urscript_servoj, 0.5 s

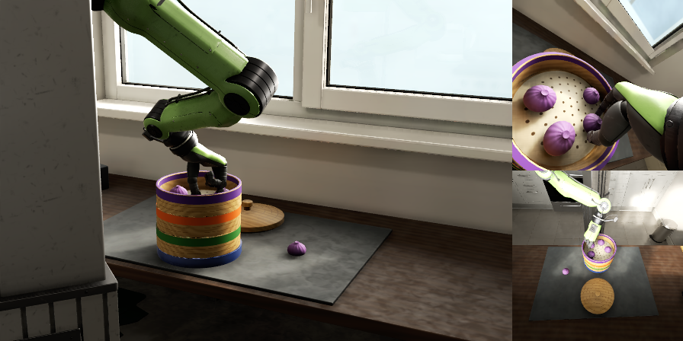R joints -40 46 121 -90 102, 200 -432 159, -15 -4 -99, 22 -98 0, 21, tips 15 21 124, 15 70 126, 6 44 66, -10 41 59. Torso joints 912. Camera -1253 105 668, 88 -39 -28, -41 -91 1
servoj([-0.7013, 0.8030, 2.1170, -1.5733, 1.7815])
rq_move(200)
set_thumb([0.015, 0.021, 0.124])
set_index([0.015, 0.070, 0.126])
set_middle([0.006, 0.044, 0.066])
set_ring([-0.010, 0.041, 0.059])
set_torso([0.912])

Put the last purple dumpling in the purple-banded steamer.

servoj([-0.7020, 0.8038, 2.1182, -1.5737, 1.7826])
rq_move(179)
set_thumb([0.015, 0.016, 0.124])
set_index([0.015, 0.077, 0.126])
set_middle([0.006, 0.044, 0.072])
set_ring([-0.010, 0.040, 0.064])
